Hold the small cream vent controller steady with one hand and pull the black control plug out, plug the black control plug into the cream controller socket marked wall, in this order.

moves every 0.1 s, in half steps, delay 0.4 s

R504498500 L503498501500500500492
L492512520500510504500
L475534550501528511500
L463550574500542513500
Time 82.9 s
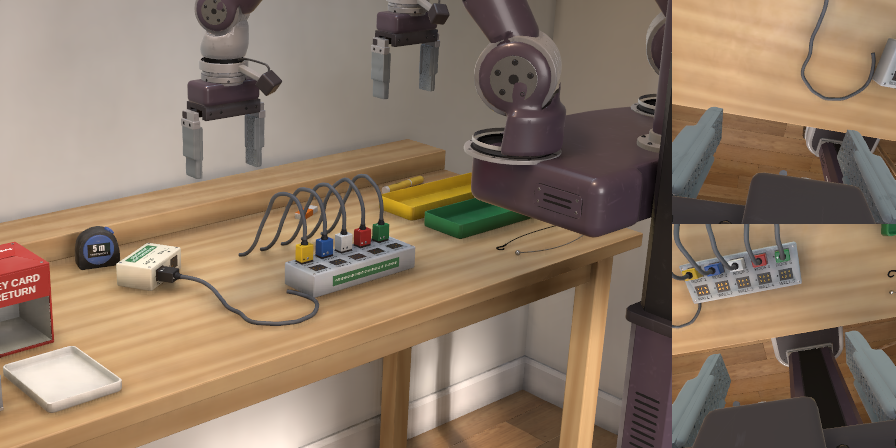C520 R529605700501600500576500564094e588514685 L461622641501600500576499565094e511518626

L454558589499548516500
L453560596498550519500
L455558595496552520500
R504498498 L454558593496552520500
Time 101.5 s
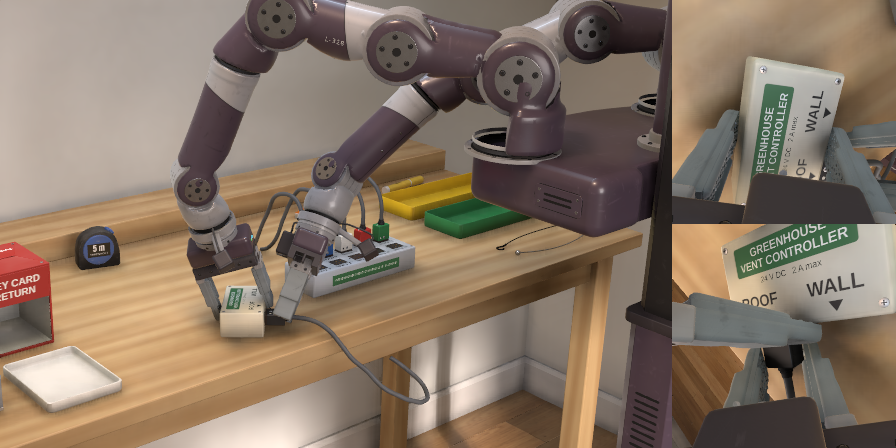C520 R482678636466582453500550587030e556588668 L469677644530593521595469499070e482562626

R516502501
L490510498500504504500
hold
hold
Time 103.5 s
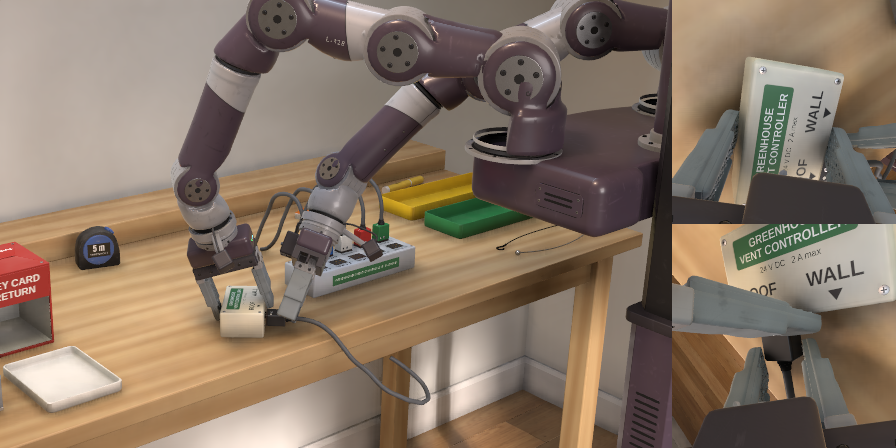C520 R484679636467582453500550587030e556587667 L469678644530593521595470498070e482562626

hold
hold
R500500500500500500500 L500500500500500500500
hold
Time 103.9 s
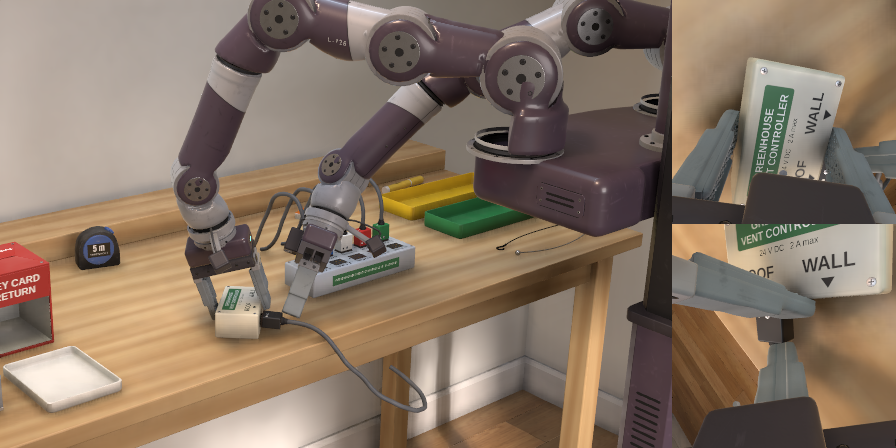C520 R485677637468581451494550586000e557586669 L467678643528594520596472496070e482562626

hold
R502502499
hold
L500502500
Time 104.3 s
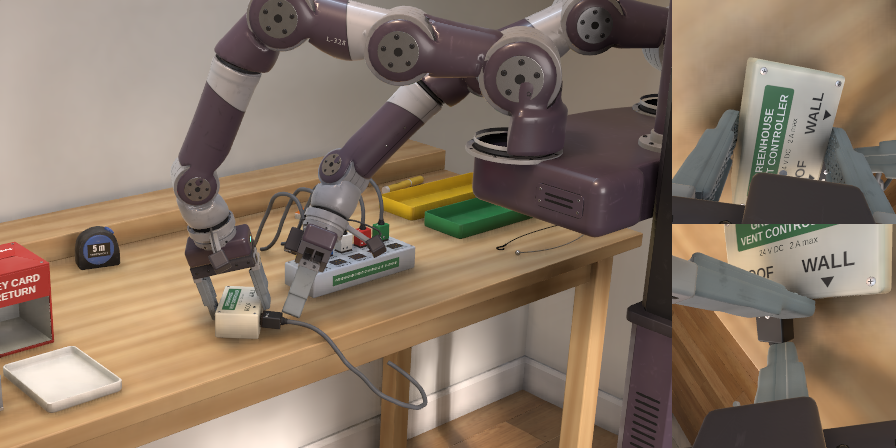C520 R485677637467581451494550586000e557586669 L467677643528594520596473495070e482562626

R502502499500500500539
hold
hold
hold
hold
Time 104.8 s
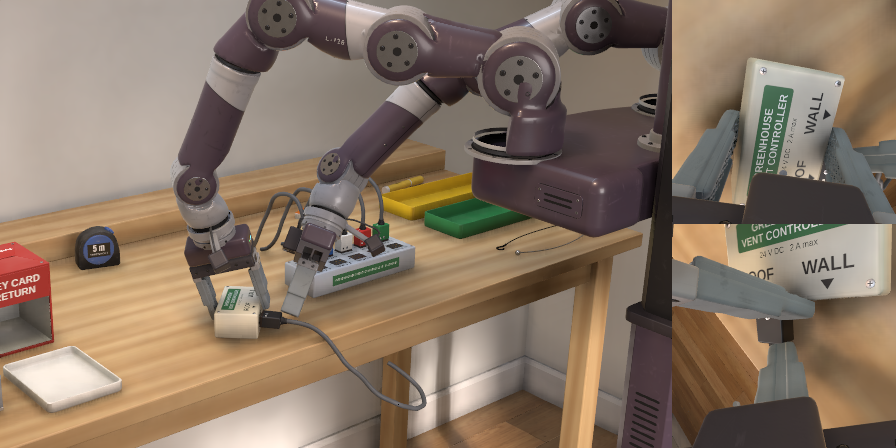C520 R485677637467581451494550586000e557585669 L467677643528594520596473495069e482562626

R497500495496510497500
R488502488490522494500 L502502499499500503500
R481506485491520495500 L502504499500502504500
R479508488495510498496
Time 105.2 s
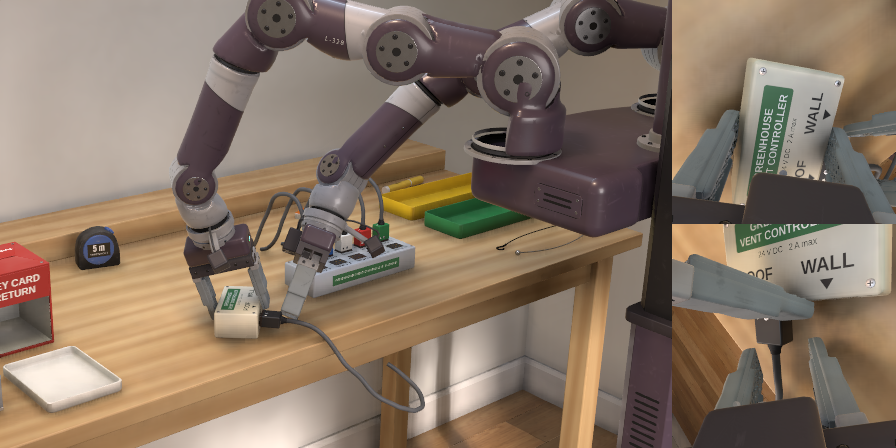C520 R485677637468581451494550586039e557586669 L467677643528594520596472495069e482562626

R484508494 L501504497499502503500
R490506498501500502500
R495502498
hold
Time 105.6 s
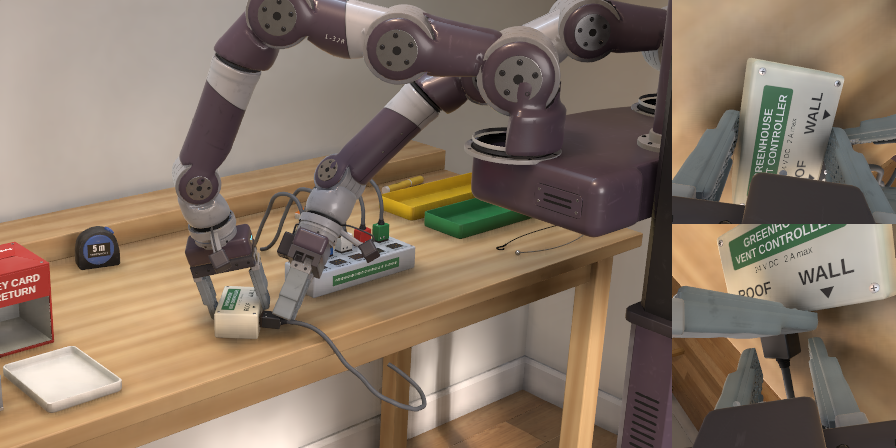C520 R482679634465580451506554584038e556588668 L467677643527594520596474495069e482561626

hold
hold
R499502498500500500465
hold
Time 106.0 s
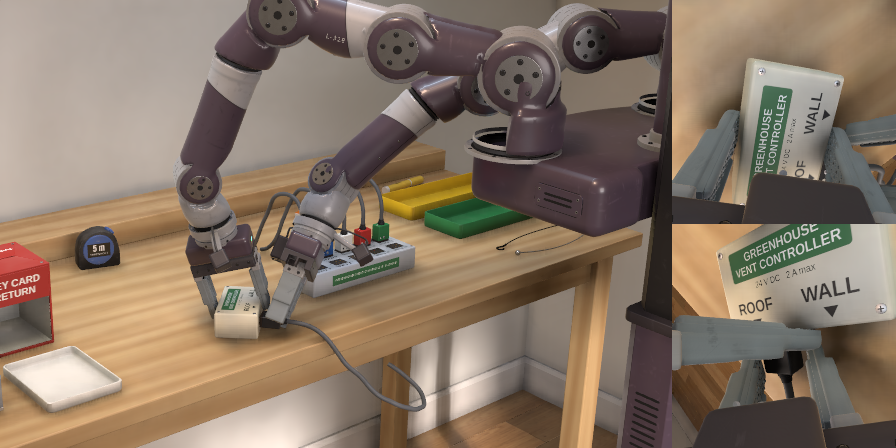C520 R480680634465580451506554584035e556592667 L467677643526594520597474495069e482561626

hold
hold
hold
hold
hold
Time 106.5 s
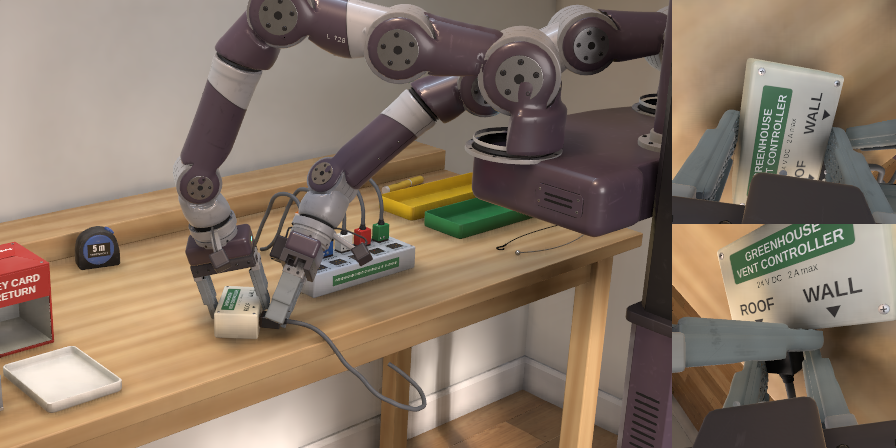C520 R480679634465580451506554584030e556593667 L467677643526595520597475494069e482561626

R504502500500500500500
R508504498499498498500 L501504497500502500500
R511504499500496496500 L499504498
R515504499499496494500 L496502497500504500500
R517504498499496494500 L495502498
R520506499498496492500 L492502497
R521506498
R524506499498496492500 L490502498499506503500
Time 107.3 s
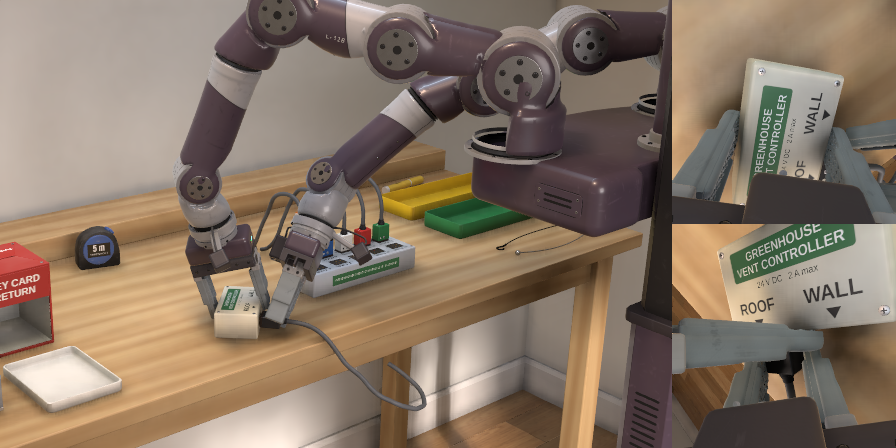C520 R480679634466580451506554584030e556593667 L467677643526594520596474494069e482561626

R526508498500494491500
R526508498 L488500499
L488500497
hold
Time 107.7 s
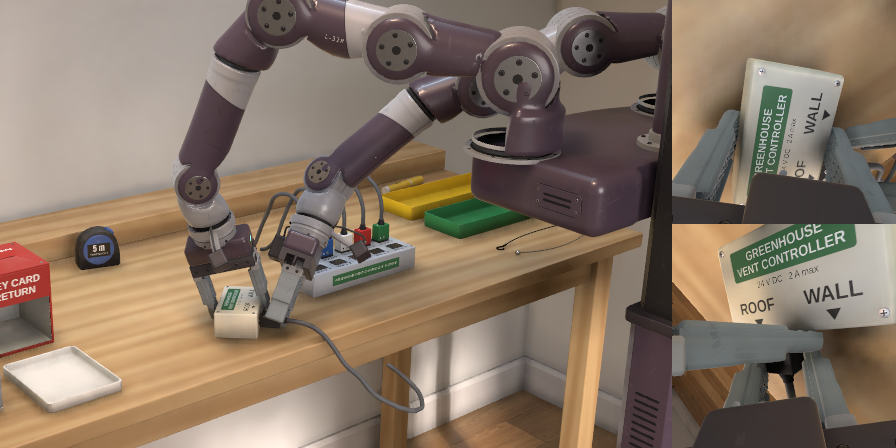C520 R480679634467580450506554584030e555593668 L467677643527594519596474494069e482561626

hold
R504500500
hold
hold
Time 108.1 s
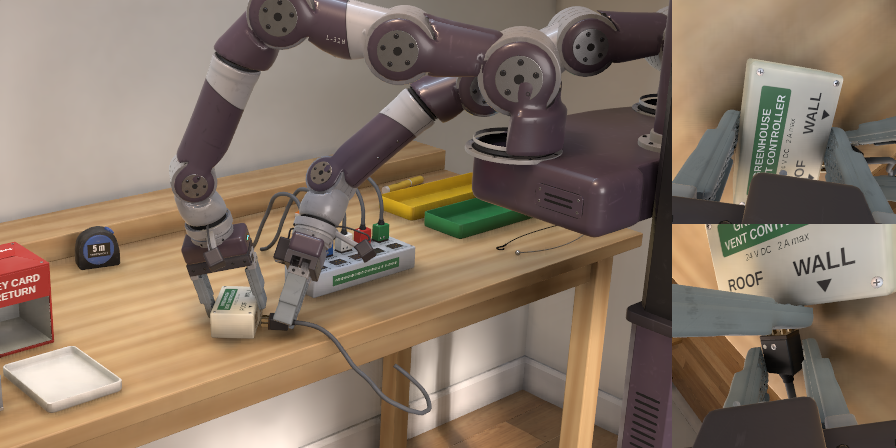C520 R483680634472581449506554584030e555593668 L466677643527595518596474492068e482561626

hold
R507500505 L499494498499502503512
R510500511 L502482499500502504500
R512500521500502500500 L504470509
R515500531501502502500 L502464521500502500500
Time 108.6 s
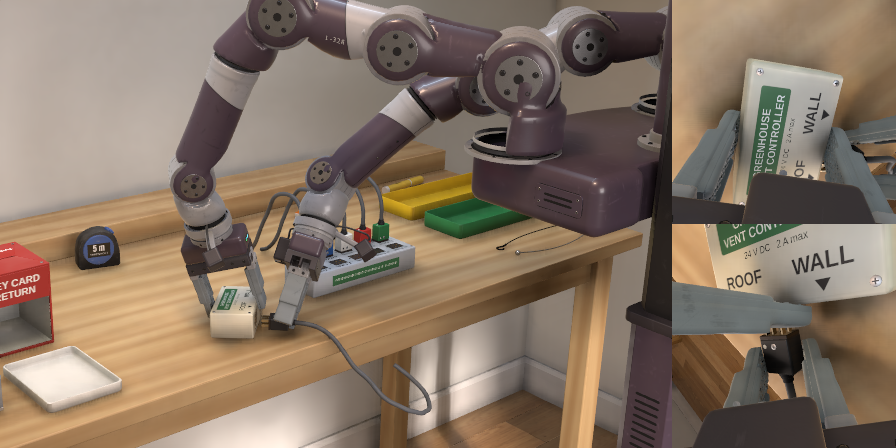C520 R483680634472581449505554584030e555593668 L466677643527594518596474492068e482561626

R515500535504502503500 L498478541499500494500
R510500535504502503500 L495494554498498487472
R502498532 L496504538499498489500
R498498532503502501500 L500506513
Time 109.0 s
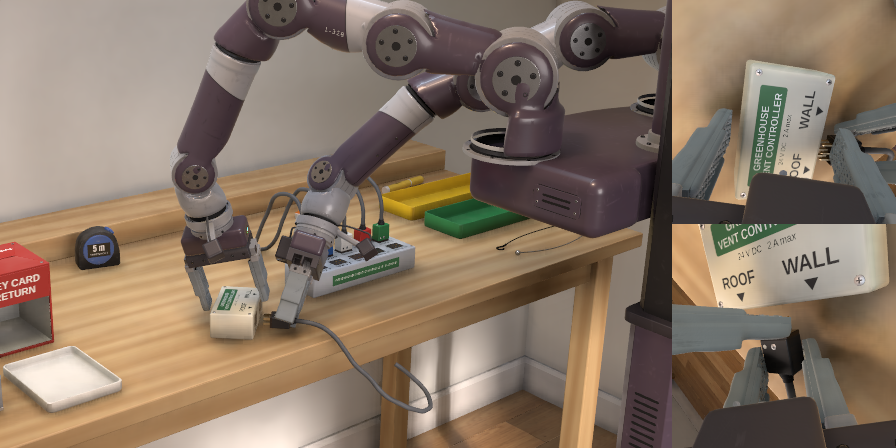C520 R483680636470580448506556583030e555591669 L466673644526595518597476491080e483558627

R496498524502502504500 L504512500
R497498517 L505516497
L504512498
R500498504 L504506500
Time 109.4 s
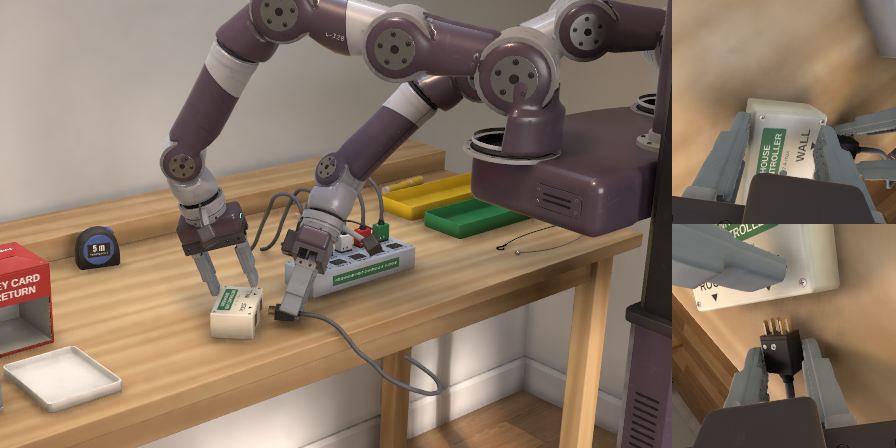C520 R485680643469581450506555584030e556588673 L464672652532593517595469492052e484560632

hold
hold
hold
R496498502
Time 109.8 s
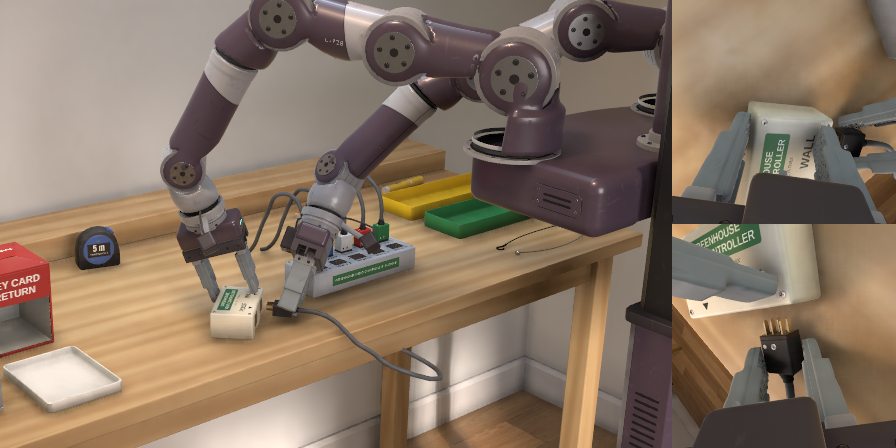C520 R484680646467580450506554584030e556589675 L465674652532593518595469492053e483563632

R494496501
R490496503
R491498500
R491496500
R491498500
R492498502
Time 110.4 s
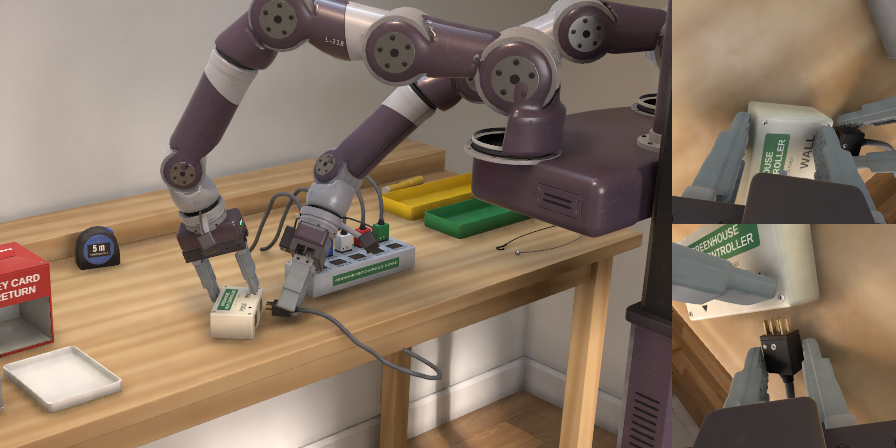C520 R483680646468581450506554584030e556589675 L465675652532593518595469492053e483563632

R487498502501502502500
R487498502 L509504500
R487498502502504504500 L513504498
hold
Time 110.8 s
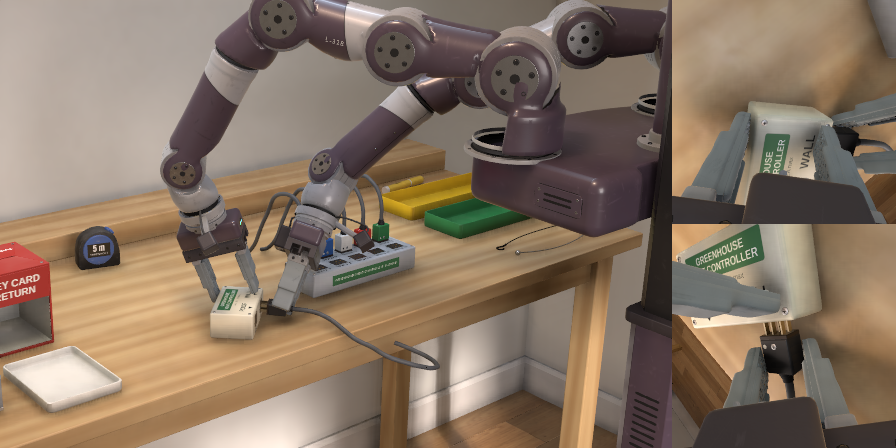C520 R481680646468580450506554584030e556591675 L465674652532593518595469492053e483563632

hold
R488494503 L515506499
R485492505 L517506498
R482492504 L521508498501498497500
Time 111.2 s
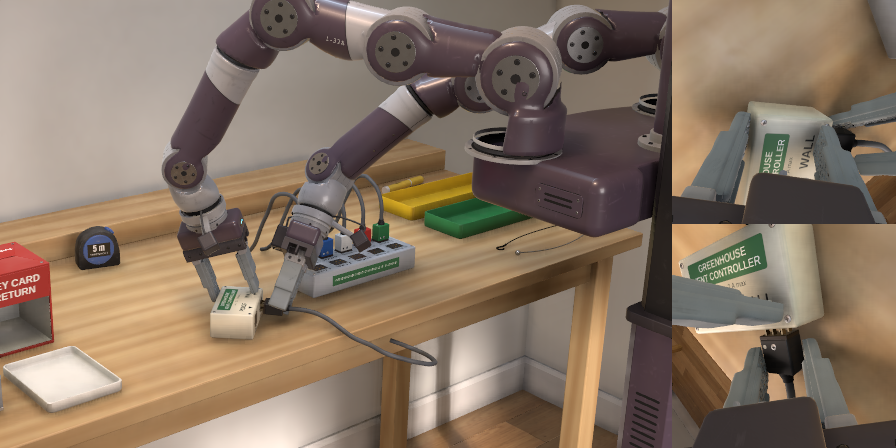C520 R480680646467580450506554584030e555593675 L465674652531593518595470492053e483563632

R480492505 L521508498
R480492505503506505500 L521508498
R478492504
L521508498
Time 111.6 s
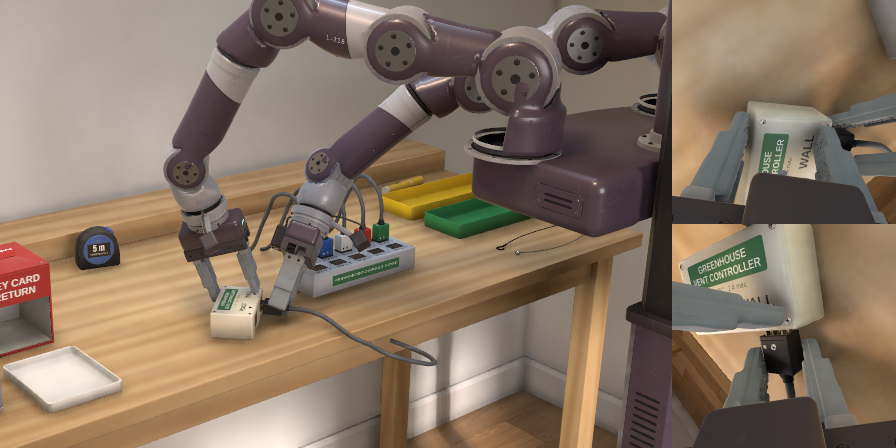C520 R480679646468581450506554584030e555593675 L465674652530594518595471492054e483562632

R480490505
hold
R480492505
hold
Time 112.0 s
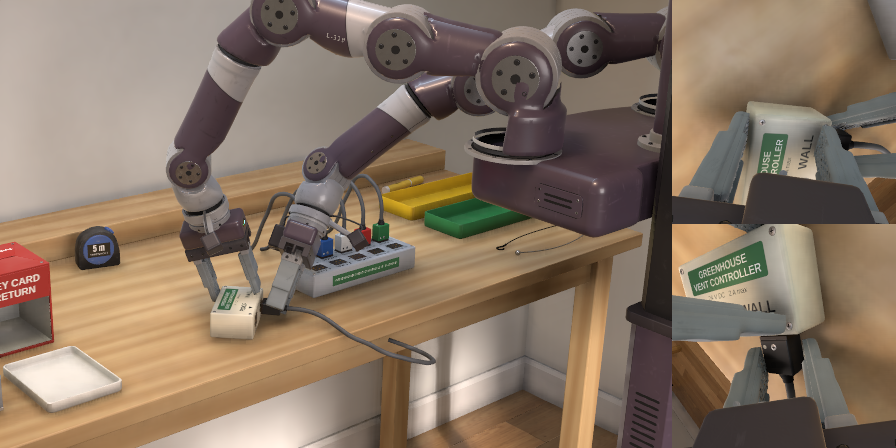C520 R479679646468581451507554584030e555594675 L465674652529594519596472492055e484561632

hold
R487494504501504506500 L514508497
R493496504500502504500 L508506498498500492500
R501500502502502504500 L505504497
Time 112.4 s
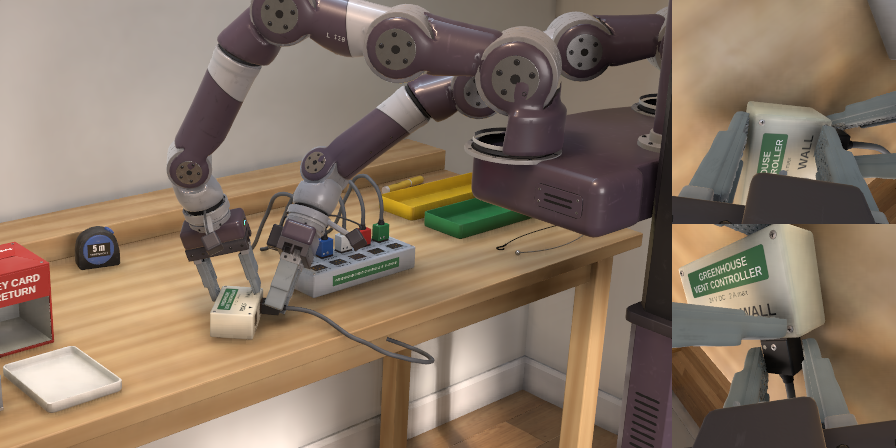C520 R479679646469581450507554584030e555595675 L465674652529594519596472492055e484561632

R509502500502500504500 L504504498
R509502500501500502500 L504502498
R509502500 L504502498500502500500
hold
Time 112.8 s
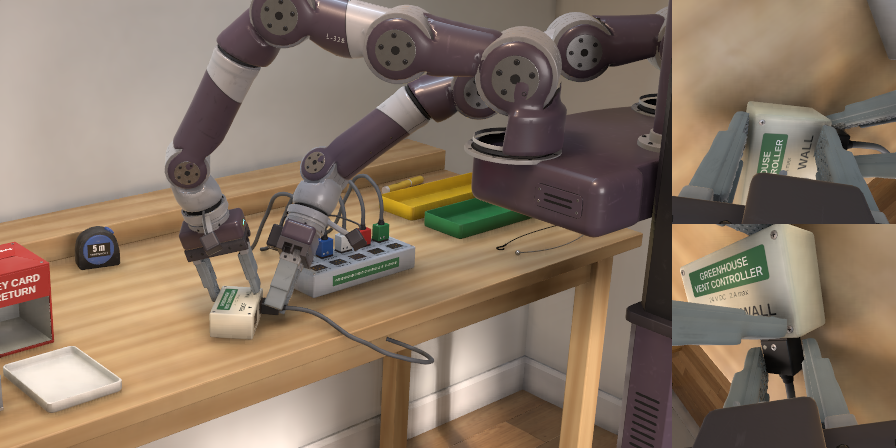C520 R479679646469581450506554584030e555595675 L465674652530594518595471492054e483562632

hold
hold
R506502499499500498510 L504492498499502503509
R504500500499500498508 L503482496500502504531
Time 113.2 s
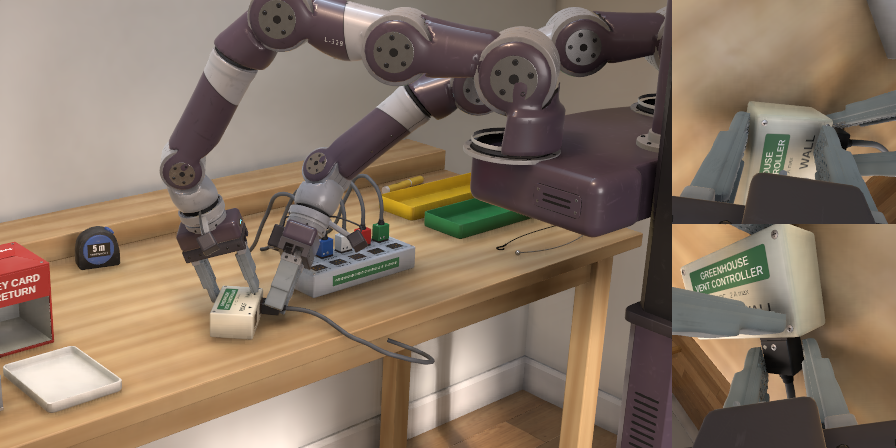C520 R479679646467580450505554584030e555594675 L465675652532593518595469492054e483563632

R506494504 L502474490
R512486510 L499474485499502503500
R525462523 L500482482497502508500
R541442533 L501490479495500518500
R558438536 L501494475492498529500
